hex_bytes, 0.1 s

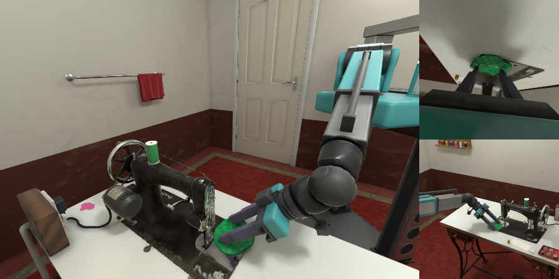R 42 389 379, -66 68 31, -43 0 -90, 61. Camera 1168, -1 34 94, 100 3 0

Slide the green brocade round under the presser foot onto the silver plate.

7F18098107887FD78F86A
